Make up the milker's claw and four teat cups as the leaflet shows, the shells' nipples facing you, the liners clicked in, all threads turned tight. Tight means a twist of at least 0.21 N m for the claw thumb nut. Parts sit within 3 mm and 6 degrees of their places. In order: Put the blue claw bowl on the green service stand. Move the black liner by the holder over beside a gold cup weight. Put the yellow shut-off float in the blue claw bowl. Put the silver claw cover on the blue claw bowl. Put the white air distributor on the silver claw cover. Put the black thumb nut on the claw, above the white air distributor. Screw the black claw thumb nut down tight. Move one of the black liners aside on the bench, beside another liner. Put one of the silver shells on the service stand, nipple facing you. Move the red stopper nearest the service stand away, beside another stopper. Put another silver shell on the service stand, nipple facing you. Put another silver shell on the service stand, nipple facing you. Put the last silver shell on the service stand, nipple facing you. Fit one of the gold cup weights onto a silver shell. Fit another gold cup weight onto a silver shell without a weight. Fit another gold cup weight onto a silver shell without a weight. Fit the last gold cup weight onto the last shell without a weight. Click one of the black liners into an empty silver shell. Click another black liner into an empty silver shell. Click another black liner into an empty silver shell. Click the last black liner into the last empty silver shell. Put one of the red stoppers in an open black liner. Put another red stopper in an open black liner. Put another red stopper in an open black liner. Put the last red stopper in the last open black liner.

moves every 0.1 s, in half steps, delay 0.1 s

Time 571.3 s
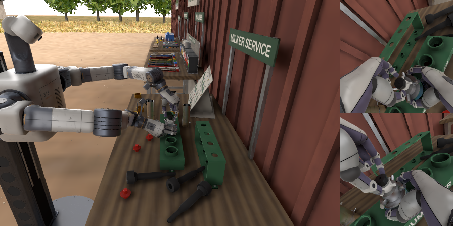C525 R501636495567547558565500424065t515507624i524587625m507588625r490543556l478542551e446585413 L502619497500600500412500548024t517480624i516427626m506457570r490459560l478460554e426580570

Lr500500503l500500502
Lm500500502
Lr500500502l501500501
Rt499528497i499486500m499486498 Lr500500502l501500501
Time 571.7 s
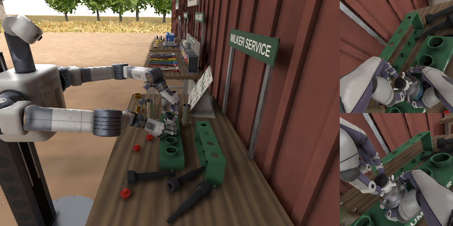C525 R501636495567547558565500424065t515507624i524587625m507588625r490543556l478542551e446585413 L502619497500600500412500548024t515480624i515426626m506457574r490459565l478460558e426580570

Rt499513499i500494500m500494499
Rt500499500i500501500m500501500
Rt500498500i500503500m500503500 Ll500501501
Rt500496500i500505500m500504500
Rt500490500i500510500m500510500r500499502l500499501
Rt500492500i500506500m500507500r500498506l501498505
Rt500496500i500502500m500502500r500499505l500499503
